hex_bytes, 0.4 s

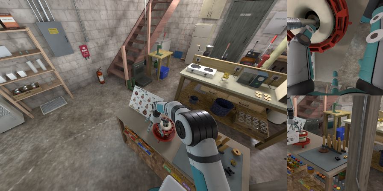R 104 779 485, 0 100 0, -99 0 -15, 157, tips 0 -86 147, 113 -36 129, 51 70 147, -51 70 147, -113 -37 129. Base. Camera 954, 0 66 75, 100 0 0

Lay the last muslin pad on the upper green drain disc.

7FB80087880080080001A800800800800800800800800800800800800800800800800800800
